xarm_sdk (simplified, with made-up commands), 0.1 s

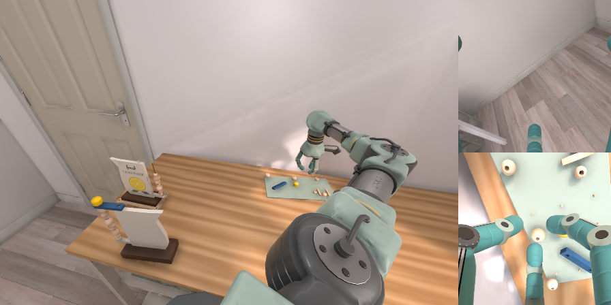R 124 -801 876, -4 -9 -99, 34 94 -10, 28, tips 0 -22 147, 19 11 147, -19 11 146. L 378 486 1234, 97 4 -25, 6 -100 4, 142, tips 0 82 147, 71 -41 147, -71 -41 147. Base. Head -56 33. Camera 71 -75 1372, 47 -70 -54, -83 -56 0
right.set_servo_cartesian([123.7, -801.3, 875.5, -174.3, -0.3, 160.0])
right.set_gripper_position(166)
right.move_thumb(0.0, -21.8, 146.7)
right.move_index(18.9, 11.2, 146.7)
right.move_middle(-18.8, 11.0, 146.4)
left.set_servo_cartesian([378.4, 486.2, 1234.0, 170.8, -75.3, 12.1])
left.set_gripper_position(850)
left.move_thumb(0.0, 82.0, 146.6)
left.move_index(71.1, -41.1, 146.5)
left.move_middle(-71.1, -41.0, 146.5)
base.move(0.0, 0.0, 0.0)
head.move(-56.0, 32.9)

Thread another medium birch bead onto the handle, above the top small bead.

right.set_servo_cartesian([81.1, -843.5, 852.0, -173.3, 0.2, 154.5])
right.set_gripper_position(165)
right.move_thumb(0.0, -21.1, 146.6)
right.move_index(19.0, 11.2, 146.7)
right.move_middle(-19.0, 11.0, 146.3)
left.set_servo_cartesian([378.8, 486.2, 1233.9, 170.8, -75.3, 12.1])
base.move(0.0, -0.1, 0.0)
